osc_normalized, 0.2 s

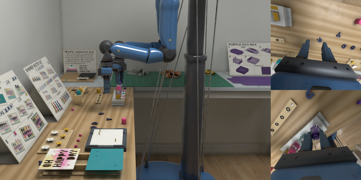R 334 -111 90, 0 0 -100, -50 -87 0, 26. L 383 258 126, 0 0 -100, 1 100 0, 40. Base. Camera 250 1958 536, -1 -97 -23, -100 1 1

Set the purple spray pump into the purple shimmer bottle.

[0.001, 0.005, -0.001, 0.003, -0.001, -0.711, 0.57, 0.000, 0.000, 0.000, 0.000, 0.000, 0.000, 0.14, 0.000, 0.000, 0.000]
